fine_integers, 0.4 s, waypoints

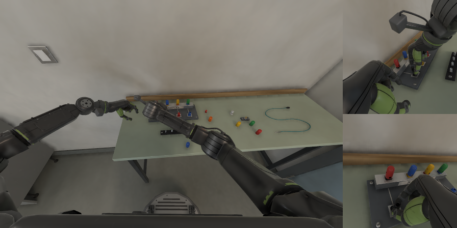R 575 96 40, 20 26 -95, 83 -55 2, 2, tips 15 34 125, 16 58 126, 7 44 67, -10 41 59, -22 40 54. L 520 220 93, 0 -45 -89, -77 57 -29, 22, tips 15 -21 124, 15 -73 125, 6 -44 74, -10 -40 66, -21 -39 60. Base. Camera 102 4 579, 66 0 -75, 1 -100 0
57467,9554,4011,-26169,-14060,-4524,236,1524,3369,12496,1591,5835,12600,666,4375,6684,-955,4109,5900,-2168,4043,5376,51978,21950,9343,12179,-26082,6238,2226,1485,-2091,12399,1500,-7282,12496,643,-4353,7419,-1006,-4029,6587,-2109,-3866,5988,0,0,0

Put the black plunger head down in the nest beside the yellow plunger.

57367,9553,3686,-26175,-14063,-4506,0,1621,4233,12278,1709,5006,12370,661,4363,6686,-962,4086,5969,-2131,4054,5443,51964,21977,9346,12181,-26088,6226,2228,1472,-2100,12399,1489,-7260,12492,640,-4364,7441,-1013,-4063,6511,-2080,-3854,5993,-3,0,0
